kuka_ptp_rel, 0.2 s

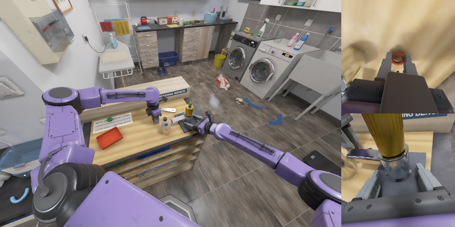R joints 77 21 76 79 -30 -9 112, 581 117 41, 33 86 -39, 93 -36 0, 78. L joints 107 63 58 102 -61 -86 -150, 491 324 33, -1 0 -100, 53 85 0, 29. Torso joints 756. Base. Head 26 48. Camera 116 34 611, 60 29 -74, 44 -90 0

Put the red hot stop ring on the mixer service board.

L: PTP_REL {A1 -0.72, A2 0.09, A3 0.59, A4 -0.13, A5 -0.32, A6 -0.13, A7 -0.08}
L: GRIP(21.3)
